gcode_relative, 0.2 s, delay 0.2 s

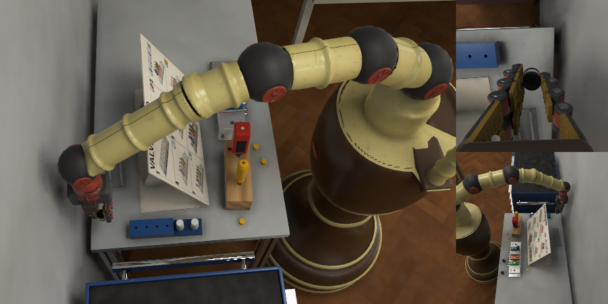R 814 175 117, 1 0 -100, 100 1 1, 22. Base. Camera 616 617 1280, -11 -45 -89, -99 10 7

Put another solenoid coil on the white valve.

G91 G1 X-7.7 Y-7.8 Z45.9 A0.0 B0.0 C0.0 S16.3
